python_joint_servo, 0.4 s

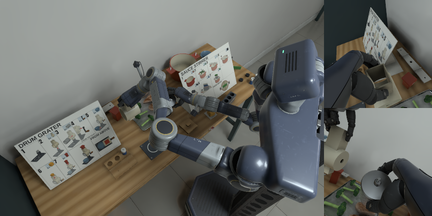R joints -36 -6 14 120 -37 -45 49, 507 -125 207, 67 10 -74, 74 -24 63, 65, tips 15 7 125, 23 88 128, 6 86 125, -10 42 56, -22 41 51. L joints -3 97 -99 53 57 -88 129, 678 16 278, 37 -18 -91, -45 -89 0, 44, tips 16 -16 124, 24 -75 126, 7 -75 125, -10 -43 56, -22 -41 51. Torso joints 680. Base. Camera 208 564 1173, 26 -52 -81, -90 -43 -1
right.servo_j([-0.625, -0.103, 0.241, 2.095, -0.646, -0.779, 0.863])
right.gripper.move(0.065)
right.move_thumb(0.015, 0.007, 0.125)
right.move_index(0.023, 0.088, 0.128)
right.move_middle(0.006, 0.086, 0.125)
right.move_ring(-0.010, 0.042, 0.056)
right.move_little(-0.022, 0.041, 0.051)
left.servo_j([-0.045, 1.689, -1.719, 0.927, 0.992, -1.529, 2.243])
left.gripper.move(0.044)
left.move_thumb(0.016, -0.016, 0.124)
left.move_index(0.024, -0.075, 0.126)
left.move_middle(0.007, -0.075, 0.125)
left.move_ring(-0.010, -0.043, 0.056)
left.move_little(-0.022, -0.041, 0.051)
torso.move(0.680)
base.move(0.000, 0.000, 0.000)

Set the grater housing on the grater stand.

right.servo_j([-0.629, -0.123, 0.233, 2.118, -0.661, -0.785, 0.878])
right.gripper.move(0.050)
right.move_thumb(0.015, 0.035, 0.121)
right.move_index(0.023, 0.085, 0.128)
right.move_middle(0.006, 0.066, 0.121)
right.move_ring(-0.011, 0.042, 0.057)
right.move_little(-0.021, 0.041, 0.052)
left.servo_j([-0.029, 1.699, -1.716, 0.976, 0.987, -1.543, 2.273])
left.gripper.move(0.029)
left.move_thumb(0.018, -0.050, 0.115)
left.move_index(0.022, -0.057, 0.122)
left.move_middle(0.006, -0.059, 0.120)
left.move_little(-0.021, -0.041, 0.052)
base.move(-0.032, -0.005, 0.006)
